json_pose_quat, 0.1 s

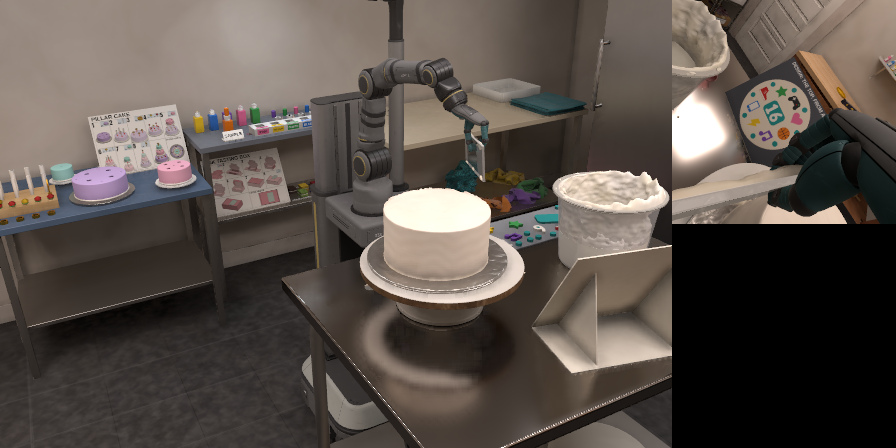R 503 72 366, 9 2 -100, 95 31 9, 0, tips 4 28 104, 17 34 97, 4 48 106. Base. Camera 1791 -907 895, -83 37 -42, 42 90 -4
{"arm": {"position": [0.503, 0.072, 0.366], "rotation": [0.029, 0.585, 0.809, 0.035], "gripper": 0.000, "thumb": [0.004, 0.028, 0.104], "index": [0.017, 0.034, 0.097], "middle": [0.004, 0.048, 0.106]}, "base": [0.000, 0.000, 0.000]}

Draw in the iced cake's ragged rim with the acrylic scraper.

{"arm": {"position": [0.482, 0.008, 0.364], "rotation": [0.021, 0.595, 0.803, 0.021], "thumb": [0.011, 0.041, 0.101], "index": [0.016, 0.024, 0.090], "middle": [0.004, 0.045, 0.105]}}
